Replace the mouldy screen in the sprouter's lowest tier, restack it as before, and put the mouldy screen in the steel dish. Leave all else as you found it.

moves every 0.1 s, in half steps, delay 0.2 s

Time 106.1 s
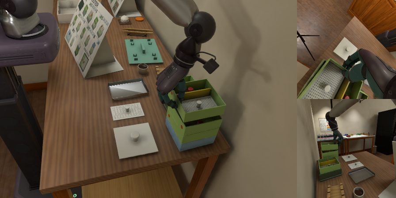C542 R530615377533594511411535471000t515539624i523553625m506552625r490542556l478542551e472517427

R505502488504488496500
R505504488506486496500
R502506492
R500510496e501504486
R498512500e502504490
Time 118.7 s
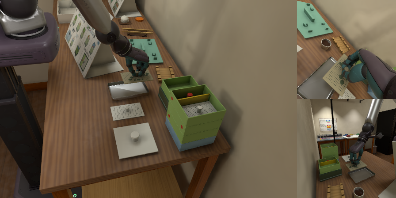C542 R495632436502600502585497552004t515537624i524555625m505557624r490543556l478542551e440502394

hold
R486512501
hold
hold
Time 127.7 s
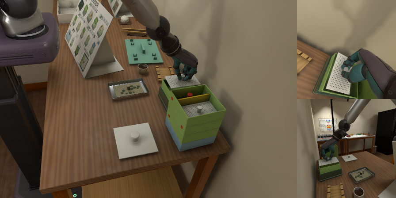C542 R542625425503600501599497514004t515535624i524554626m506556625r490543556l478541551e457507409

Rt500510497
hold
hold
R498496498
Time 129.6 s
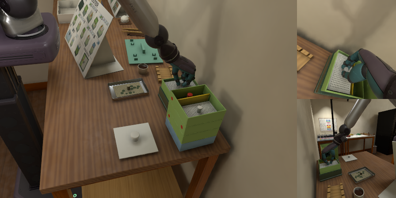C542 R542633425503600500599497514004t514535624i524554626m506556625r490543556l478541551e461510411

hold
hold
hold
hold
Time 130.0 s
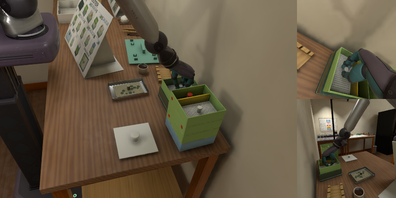C542 R542637425503600500599497514004t514535624i524554626m506556625r490543556l478541551e464513411

hold
Rt500508498i499495498m500496498
R498498500t500503499i500498499m500499499
Rt500499500i500501500m500501500
R498496500t500497500i500503500m500503500
R498494500t500495500i500505500m500505500
R498490500t500488500i499513500m500513500r500498504l500499502
R498478498t501492500i500513500m500511500l500498505
R498464500t501496500i500509500m500506500r500498507l500499504
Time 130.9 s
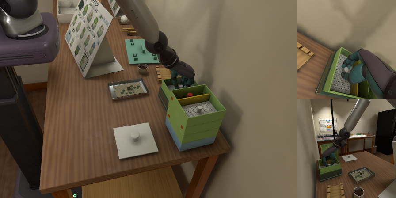C542 R542637425503600500599497514013t514531624i524558626m506560625r490543556l478541551e464513412

R498454500i500503500r500500504
R498452500r500500502l501500502
R496464500r500500502
hold
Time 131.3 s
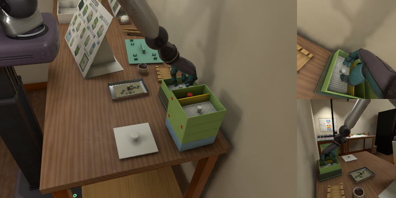C542 R542632425503600500599497514029t515525624i524569626m506568625r490541562l478540556e462511411

Rr500500502l500500502
Rr500500502
Rl500500502
hold
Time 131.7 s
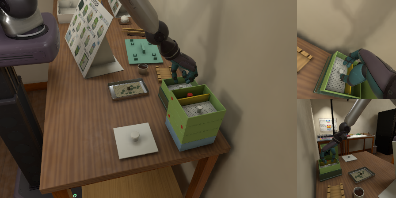C542 R542629425503600500599497514028t515525624i523569626m506568625r490541564l478540558e460508410

R498496500i500499500
R498490498502506500500t501509498i500495499m500496499l501500500
R496482494502512500500t500503500i500497500m500497500
R494476490504524502500t501511497i500494498m500495498r500500499l501500499
R491474486504534502500t499497501i500501500m500501500r500499500l500499500
R489472480506542502500t499497501i500501501m500501501
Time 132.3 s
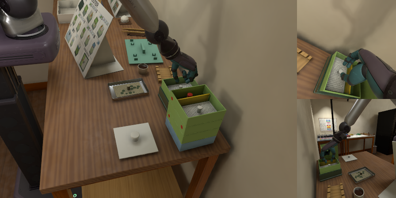C542 R542628425503600500599497512020t516530623i523565625m506566625r490541566l479540559e459507411

R489468478506548500500i500502501l500500501
R489466476506552500500
R489466476506554502500
R489466474506554502500
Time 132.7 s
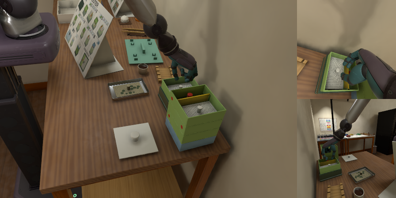C542 R541624422502600503600498492022t515529624i523566626m506566625r490540566l478539559e458503422

R489466474506552502500
R487466475506552502500
R487466475506552502500
R487468475506554502500
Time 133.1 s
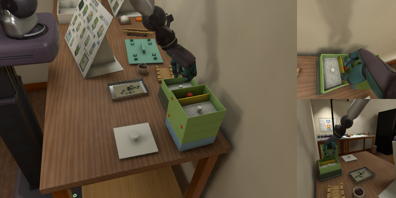C542 R539619419503600506594499465022t515528624i523565625m506566626r490540566l479539560e457499436

R489468474506554502500
R489470474506552502500
R489470472506552502500
R489470470506552502500
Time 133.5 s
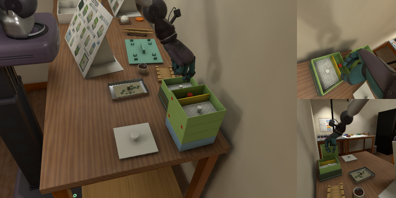C542 R538614415504600509580502440022t515528624i523565625m506566626r490540566l479539560e455499450

R489470470506552502500
R489472470506554502500
R487474471506554502500
R489474468506554502500
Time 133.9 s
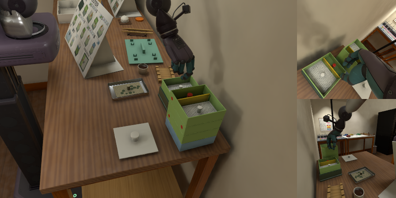C542 R536610411506599511560505420022t515528624i523565625m506566626r490540566l479539560e455501459

R488476466508552502500
R488478464508552502500
R488478464508552502500
R488480464506552502500
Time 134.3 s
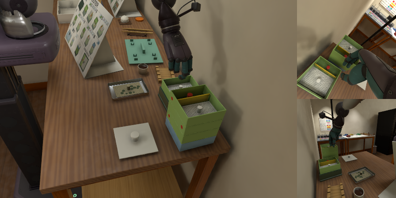C542 R535606406509599512535509407022t515528624i523565625m506566626r490540566l479539560e456504465

R490482464506552502500
R490484462506552502500
R492486460508554502500
R492488460508554502500
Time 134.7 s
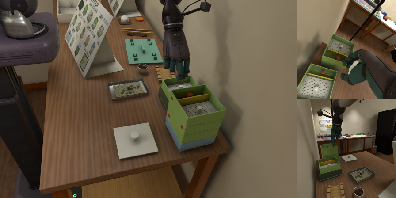C542 R533603401511598514509513401022t515528624i523565625m506566626r490540566l479539560e458508467

R490492458508554502500
R490494458506552502500
R490496458506552502500
R492496460508552502500
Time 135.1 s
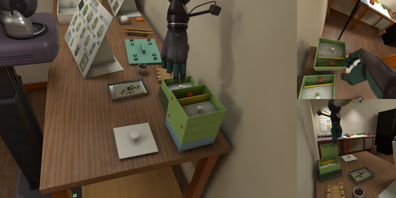C542 R533601395515598514480517403022t515528624i523565625m506566626r490540566l479539560e463512466

R494500460508552502500
R494502460508552502500
R494506458508552502500
R494510460508552502500
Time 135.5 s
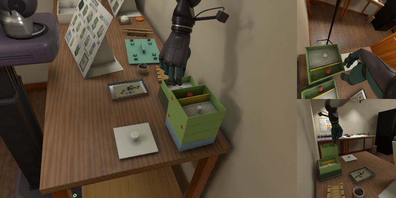C542 R532601389518598513454520413022t515528624i523565625m506566626r490540566l479539560e468516461

R494514462508552502500
R496518464508552502500
R496520466508552502500
R497522468506552502500
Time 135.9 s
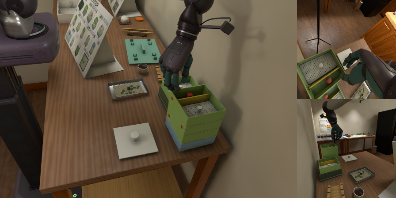C542 R531602383520597511432522430022t515528624i523565625m506566626r490540566l479539560e473522455

R495522470506552502500
R495522474506548502500
R495520478506540502500
R495514484504528500500
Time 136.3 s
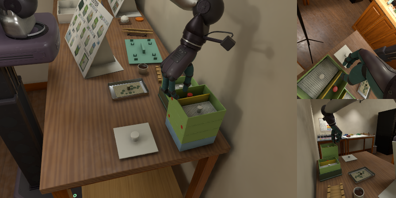C542 R531605378522597509415524452022t515528624i523565625m506566626r490540566l479539560e478528447

hold
R496502498502506500500
hold
hold
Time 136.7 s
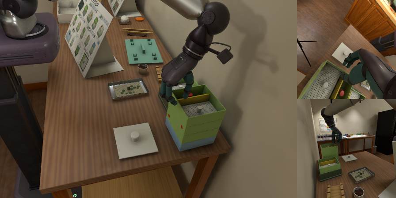C542 R531608375523597507408524469022t515528624i523565625m506566626r490540566l479539560e480531441

R498498500
R498500500t500506500i500495500m500494500
R498512500
R498526500t500506500i500495500m500494500
R498540500t500505500i500495500m500494500
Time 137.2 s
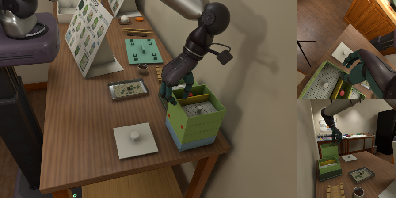C542 R531608375523597508408524470021t515529624i523564625m506565626r490540566l479539560e480531441

R498548500t500504500i500495500m500494500
R496548500t500505500i500495500m500494500
R496540500t500505500i500495500m500494499
R496528500t500505500i500495500
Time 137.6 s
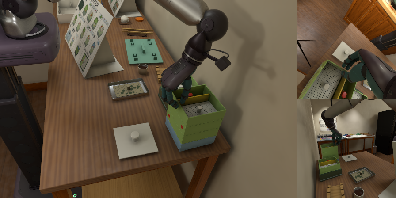C542 R531613375523597508408524470006t515536625i524558626m506556626r490540566l479539560e481534440

Rt500504499i500498499
Rt502514494i499496497m500495497r500501498l500500498
Rt503523490i498493496m499492495r500500497l501500497
Rt503525489i498492497m499491495
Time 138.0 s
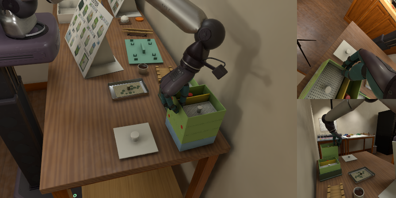C542 R531618375523597508408524470000t515537626i524553626m506552625r490540566l479539560e482536440

Rr500500497l501501497
Rt503523490r500500497
Rl500500498
R498498500r500501497l500500498
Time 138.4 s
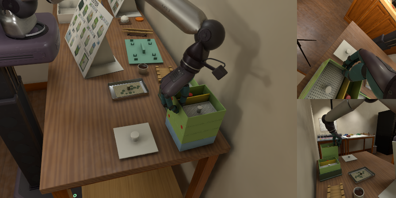C542 R531619375523597508408524470000t515539624i523552625m506552624r490540563l479539556e482536440

R498484500
R498468502r500501497l500501498
R496460510500500498500
R493460524
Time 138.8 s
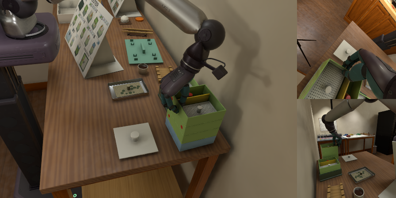C542 R531618375523597508408524470000t515539624i523552625m506552625r490541559l479540554e482536440

R484466553502502496500i498492496m499490495r500501498l500501498
R480466581502502494500e473454571
R477470611504502492500e462448592
R476476629504500490500r500502499
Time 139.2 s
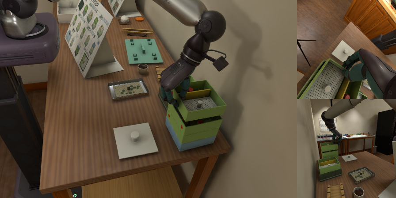C542 R530613378523597508408524470000t515539624i523552625m506552625r490541557l478541552e480532443

R480496637504500490500
R486520635504502490500
R492548623504502490500
R495568604
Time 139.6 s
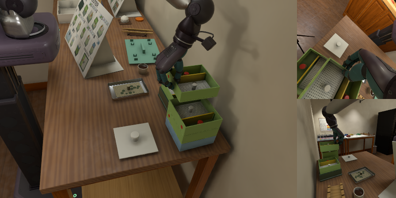C542 R527610396528596509409529471000t515539624i523553625m506552625r490543555l478542551e474524457

R496572576502500492500
R496564548502500494500
R497542524
R496522510
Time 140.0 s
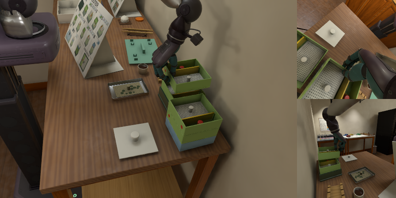C542 R527618413532594510410533472000t515539624i523553625m506552625r490543555l478542551e471524467

hold
hold
hold
hold
